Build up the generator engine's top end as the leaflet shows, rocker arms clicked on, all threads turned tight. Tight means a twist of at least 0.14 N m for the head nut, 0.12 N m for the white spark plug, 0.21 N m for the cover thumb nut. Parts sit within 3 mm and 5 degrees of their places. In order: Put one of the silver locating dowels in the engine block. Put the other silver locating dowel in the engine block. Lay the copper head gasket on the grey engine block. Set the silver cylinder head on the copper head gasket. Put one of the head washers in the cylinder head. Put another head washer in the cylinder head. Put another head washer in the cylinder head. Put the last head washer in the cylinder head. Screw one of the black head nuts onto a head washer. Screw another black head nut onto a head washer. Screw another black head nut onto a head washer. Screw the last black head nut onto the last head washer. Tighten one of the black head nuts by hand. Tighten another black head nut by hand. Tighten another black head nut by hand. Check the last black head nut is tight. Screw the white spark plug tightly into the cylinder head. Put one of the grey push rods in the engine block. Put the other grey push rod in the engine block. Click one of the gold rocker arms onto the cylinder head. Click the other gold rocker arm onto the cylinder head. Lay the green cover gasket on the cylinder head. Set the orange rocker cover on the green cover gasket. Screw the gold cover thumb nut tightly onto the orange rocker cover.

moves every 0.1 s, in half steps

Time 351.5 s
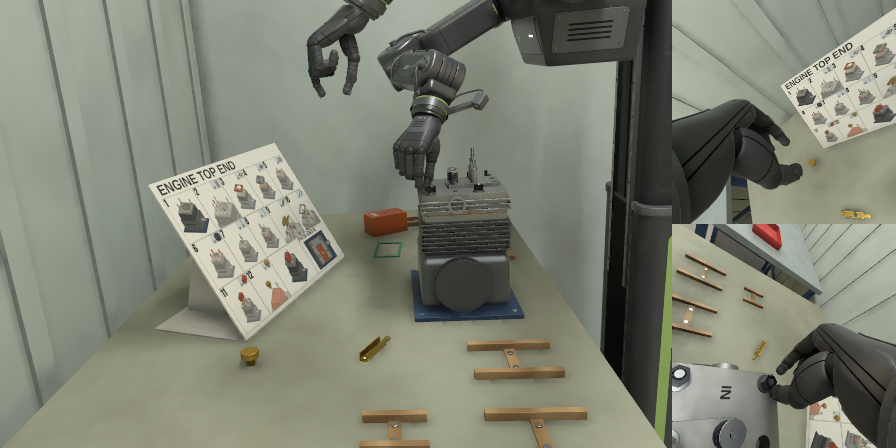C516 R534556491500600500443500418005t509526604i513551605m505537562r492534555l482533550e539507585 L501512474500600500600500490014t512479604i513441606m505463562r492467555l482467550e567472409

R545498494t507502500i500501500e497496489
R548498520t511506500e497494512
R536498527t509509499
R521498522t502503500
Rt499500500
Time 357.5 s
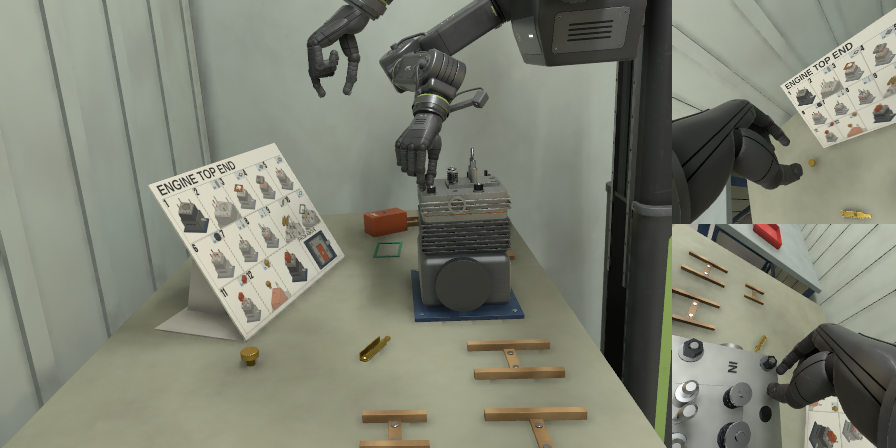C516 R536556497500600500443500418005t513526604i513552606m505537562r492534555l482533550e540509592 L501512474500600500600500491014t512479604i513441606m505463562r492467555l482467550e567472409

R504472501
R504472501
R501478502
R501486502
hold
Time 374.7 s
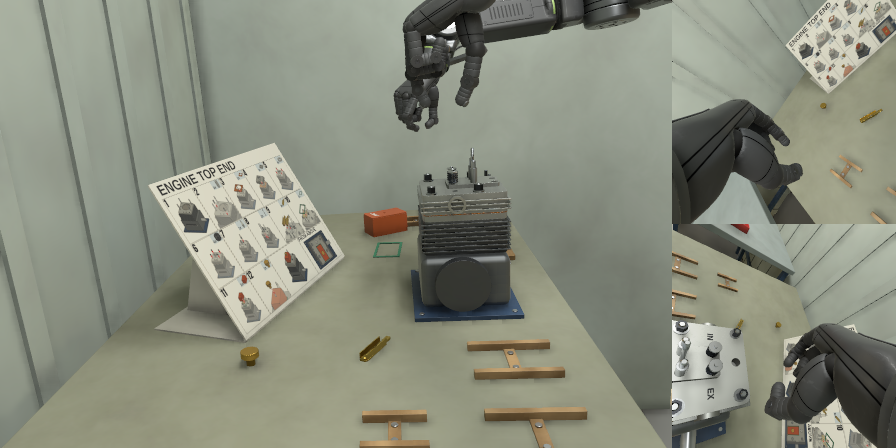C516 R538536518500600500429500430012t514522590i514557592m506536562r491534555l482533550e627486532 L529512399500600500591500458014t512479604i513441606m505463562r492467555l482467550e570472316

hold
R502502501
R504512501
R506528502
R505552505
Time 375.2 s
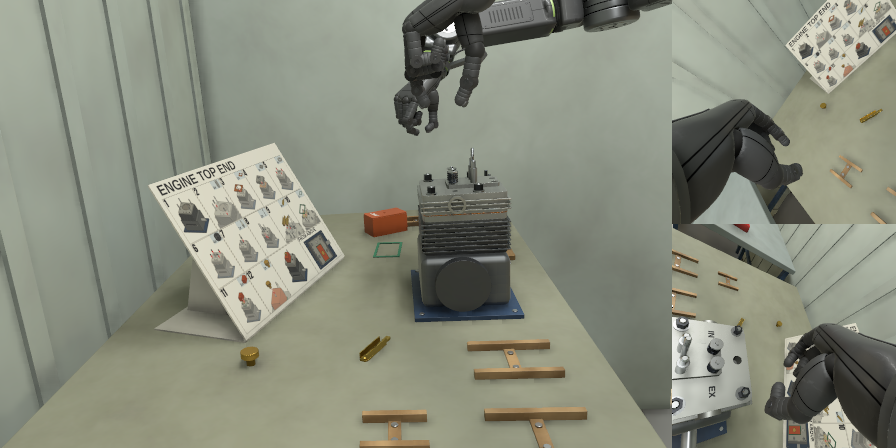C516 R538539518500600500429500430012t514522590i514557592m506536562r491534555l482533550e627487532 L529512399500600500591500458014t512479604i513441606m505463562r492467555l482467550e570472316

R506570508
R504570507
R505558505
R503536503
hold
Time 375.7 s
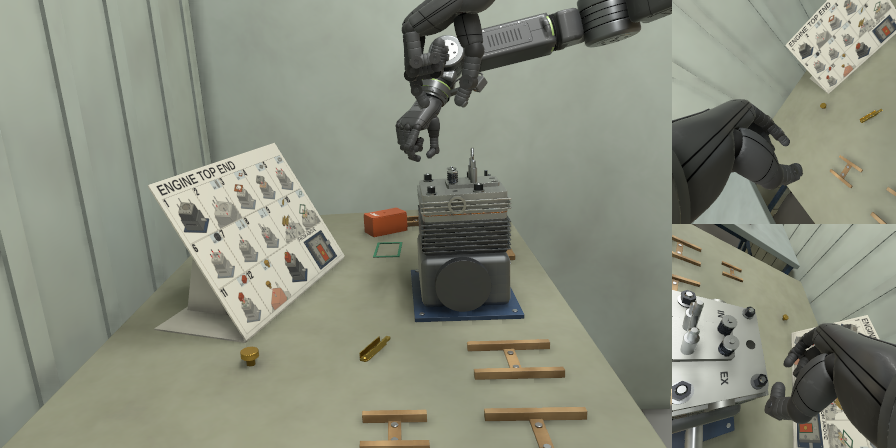C516 R538551520500600500429500430012t514522590i514557592m506536562r491534555l482533550e626493530 L529512399500600500591500458014t512479604i513441606m505463562r492467555l482467550e570472316

hold
hold
hold
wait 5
R505500497500508500500
R505502497500518500500
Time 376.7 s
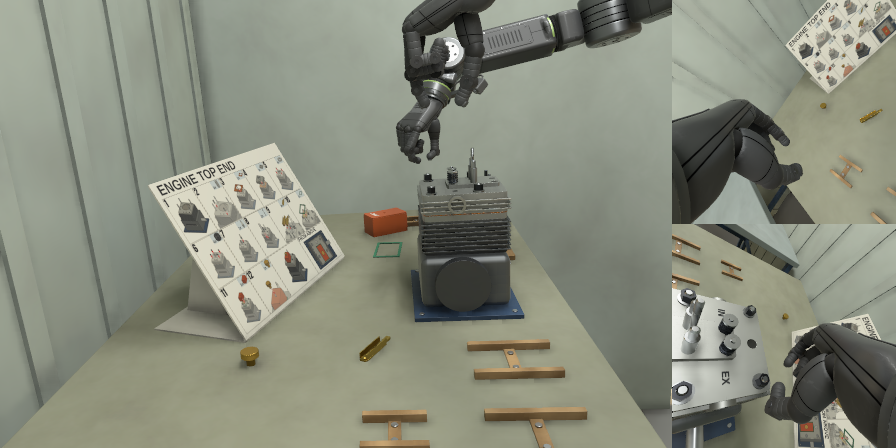C516 R538551519500600500427500431012t514522590i514557592m506536562r491534555l482533550e626493530 L529512399500600500591500458014t512479604i513441606m505463562r492467555l482467550e570472316

R507504498500528500500
R507506498499534502500
R507508496499538502500e520488516
R507508496499540502500e517488515
R507508496499540502500
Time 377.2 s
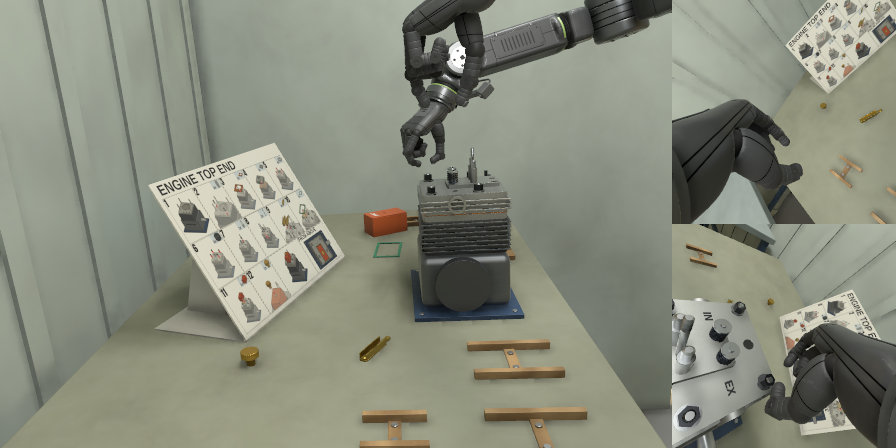C516 R539553519500600500413500451012t514522590i514557592m506536562r491534555l482533550e630492533 L529512399500600500591500458014t512479604i513441606m505463562r492467555l482467550e570472316

R507508496498538499500
R505512495498532499500
R505518497500524500500
R504524499
R504528499
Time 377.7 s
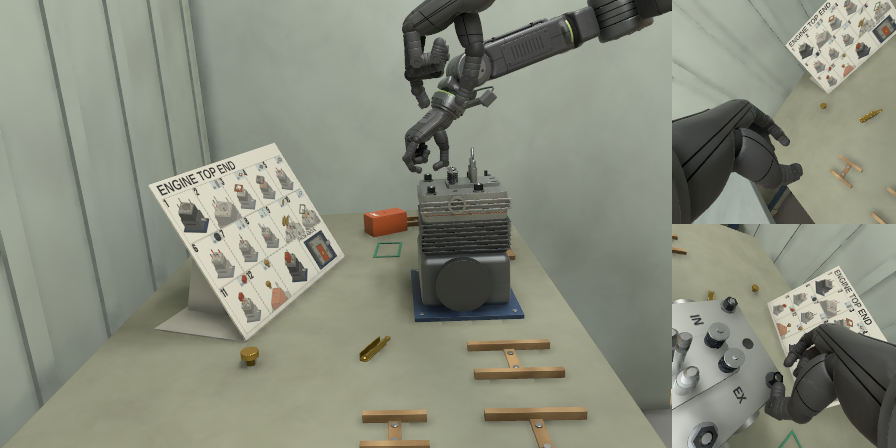C516 R540556519500600500405500468012t514522590i514557592m506536562r491534555l482533550e632491534 L529512399500600500591500458014t512479604i513441606m505463562r492467555l482467550e570472316

R502522499
hold
hold
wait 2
Rt500505500i500495500
hold
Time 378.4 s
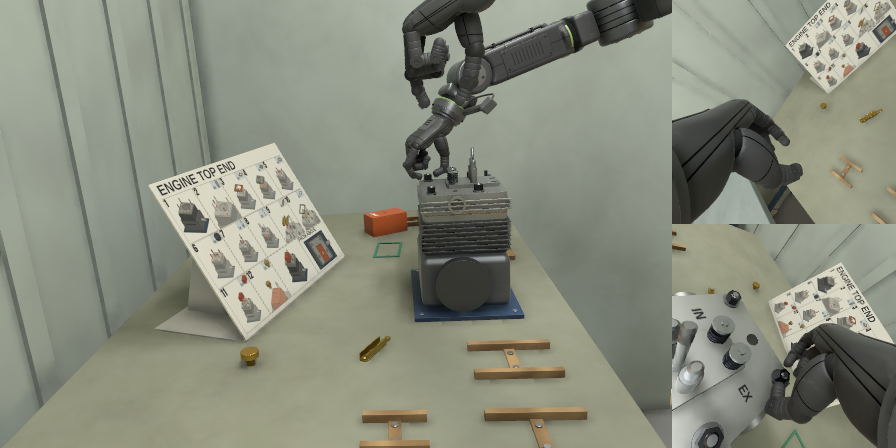C516 R540559518500600500405500468011t514523590i514556592m506536562r491534555l482533550e632493534 L529512399500600500591500458014t512479604i513441606m505463562r492467555l482467550e570472316

Ri500495500
Ri500495500
Rt500501500i501495500
Rt500501500i500499500
Rt500502498i501495497
Rt502514492i503485490m500500498r500500498l500500499
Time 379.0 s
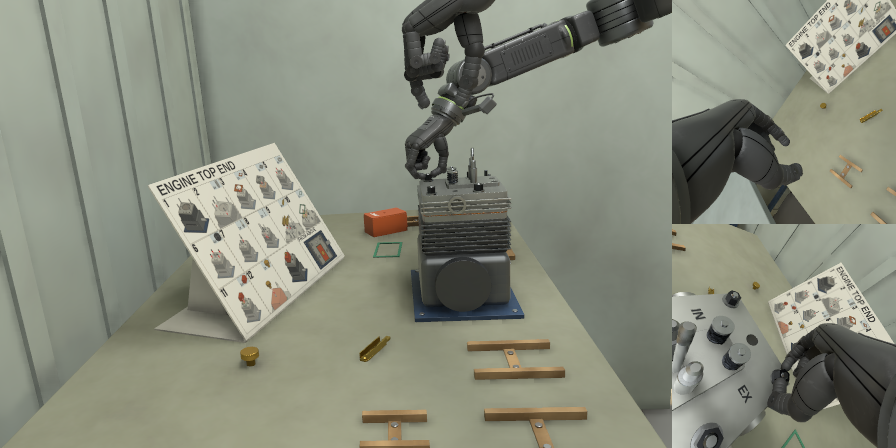C516 R540559518500600500405500468004t514527590i515550592m506536562r491534555l482533550e632493534 L529512399500600500591500458014t512479604i513441606m505463562r492467555l482467550e570472316

Rt504523484i506477481m500500497l501500498
Rt504525482i506476479r500500498
Rt504527481i506474478m500500497r500500498l501501498
Rt505526481m500500497r500500498l501500498
Rr500500498l500500498
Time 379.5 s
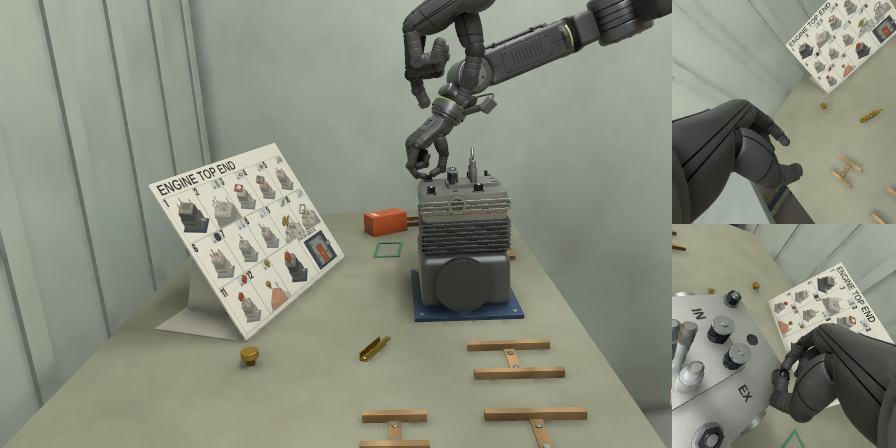C516 R540559518500600500405500468002t514529590i515550592m506536558r491534552l483533547e632493534 L529512399500600500591500458014t512479604i513441606m505463562r492467555l482467550e570472316

Rm500500497r500500498l500500498
hold
Rm500500497r500500498l500500498
hold
R502500501500508500500
R502500501500524500500m500501499r500501498l500501499
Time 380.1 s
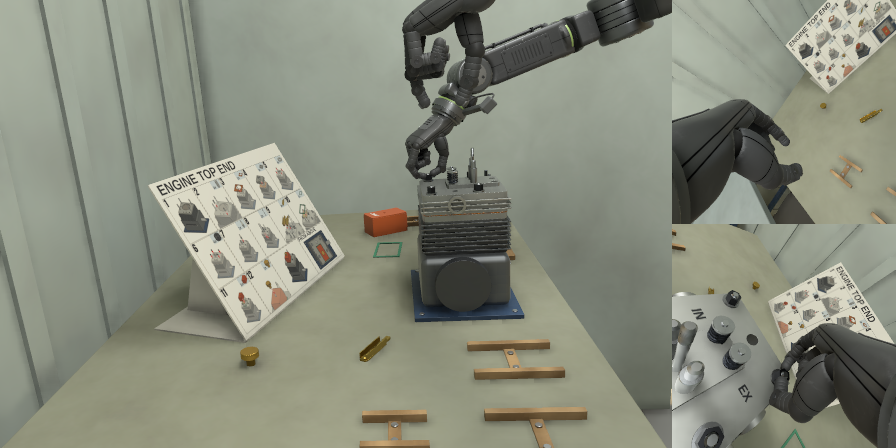C516 R540559518500600500405500469002t514529590i516550592m506536554r492534549l482533544e632492534 L529512399500600500591500458014t512479604i513441606m505463562r492467555l482467550e570472316

R501500502500536500500
R503500503500544500500e499486504
R503500505498548501500
R503500505498548501500
R505500505499548502500
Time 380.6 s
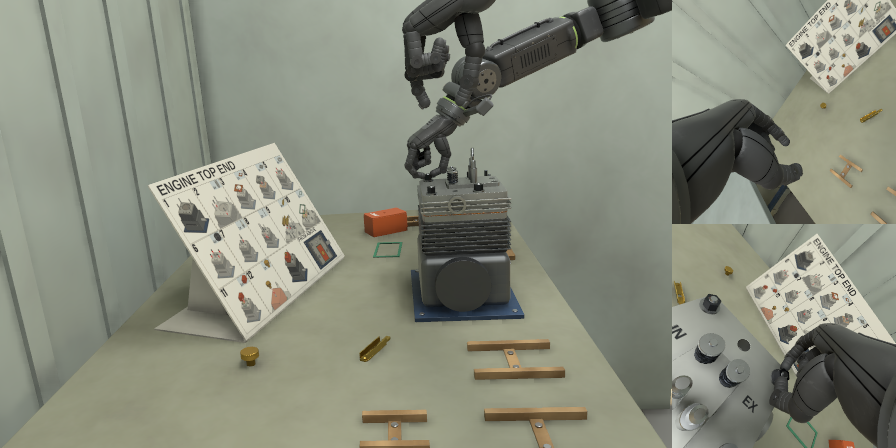C516 R540559519500600500400500496002t514529590i516550592m506537553r492535547l482534543e633491535 L529512399500600500591500458014t512479604i513441606m505463562r492467555l482467550e570472316

R505500505500548500500
R505500505500550500500
R506500508500550500500
R506500508499550502500
R508500508500550500500
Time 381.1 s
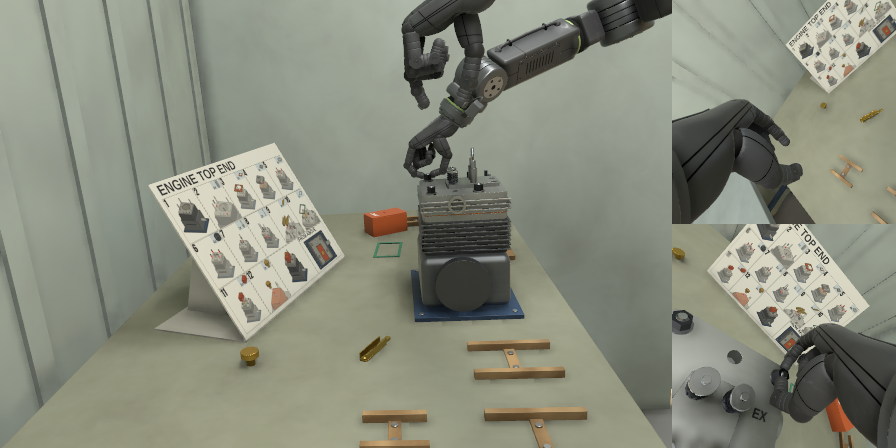C516 R540559519500600500404500529002t514529590i516550592m506537553r492535547l482534543e632493534 L528512399500600500591500458014t512479604i513441606m505463562r492467555l482467550e570472316

R510500509500550500500
R510500509500550500500e482506489
R510500507500542500500e484504489
R510500507500528500500
hold
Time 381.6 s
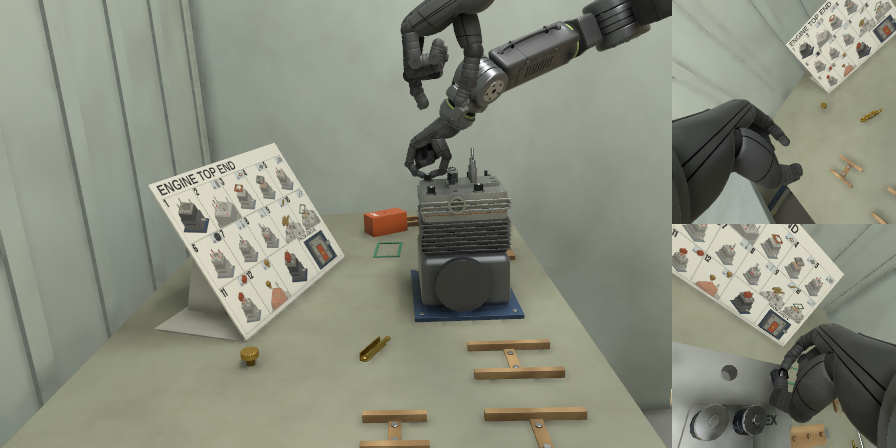C516 R540559519499600501417499556002t514529590i516550592m506537553r492535547l482534543e630495532 L528512399500600500591500458014t512479604i513441606m505463562r492467555l482467550e569472316

hold
hold
hold
R505500504499478498500t504520486i504478484r500501500l500501500
R502500499499460498500t501508496i501491496l500501500
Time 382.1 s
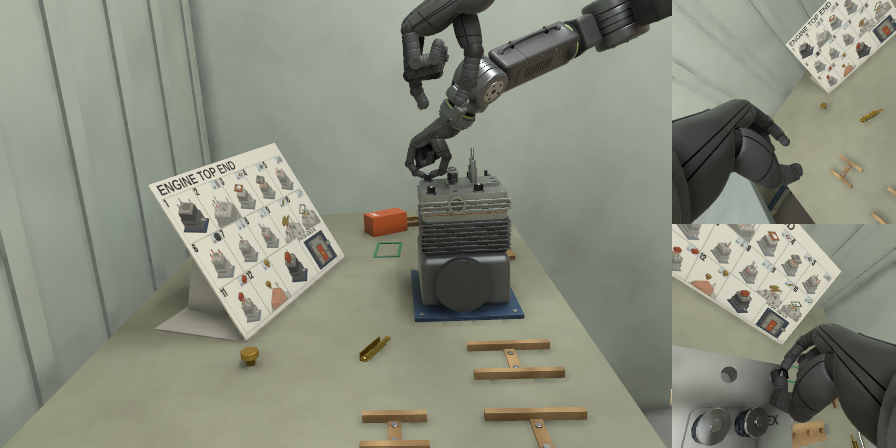C516 R540559519499600500417499556002t514529590i516550592m506537553r492535547l482534543e630495532 L528512399500600500591500458014t512479604i513441606m505463562r492467555l482467550e570472316

R501500498500460500500t500499500i500501500r500499500l500499500
Rr500499500l500499500
Rt499498500i500502500
Rt500497500i500502500
Rt500495500i500505500m500500501r500500501l500500501
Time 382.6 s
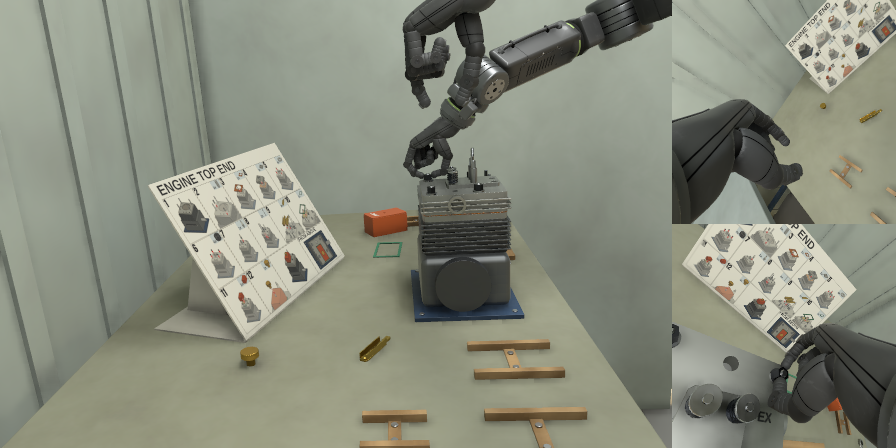C516 R540559519500600500409499541005t514527590i516552592m506537553r492534548l481534543e631494533 L529512400500600500591500458014t512479604i513441606m505463562r492467555l482467550e570472316

R502498499i499504499m500499505r500499502
R502496499t500498500i499502499m500499506r500499505l501499504
R504482499t500498500i499502499m500499506l501499503
R502468499i499501500m500500505
R502456499r500500502l500500501
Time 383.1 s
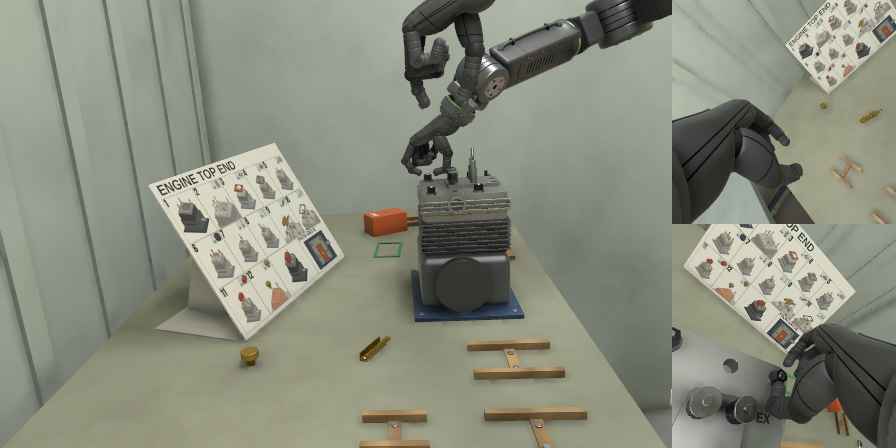C516 R540557519499600500409499540011t514522590i515557591m506536560r492533552l482533547e632493533 L529512399500600500591500458014t512479604i513441606m505463562r492467555l482467550e570472316

R502454499r500500502l500500501
R502466499l500500501
Rl500500501
Rr500500501l500500501
R502496501l500500501
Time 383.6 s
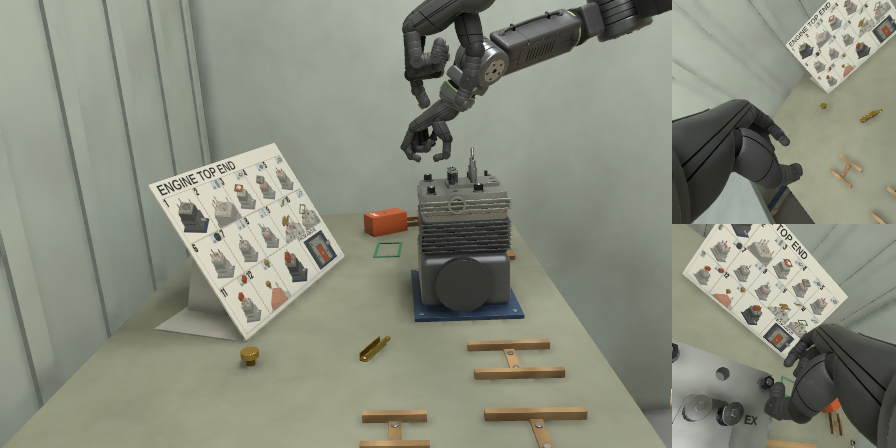C516 R540551519499600500409499540012t514522590i514557592m506536562r492533554l482533548e632491534 L529512399500600500591500458014t512479604i513441606m505463562r492467555l482467550e570472316

Rl500500501
Rl501500502
R502498499500498500500
R502500499500492500500
R502500499500482500500
R502502501500474500500
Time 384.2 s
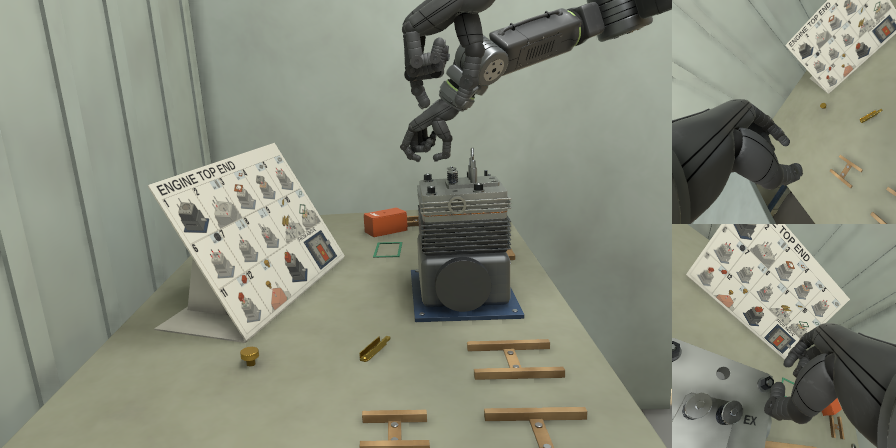C516 R540551518500600500407500537012t514522590i514557592m506536562r492533555l482533550e632491534 L529512399500600500591500458014t512479604i513441606m505463562r492467555l482467550e570472316

R502502501500466500500
R502502501500462500500e505488505
R502502501500460500500
R502502501500460500500
R502502501499460502500
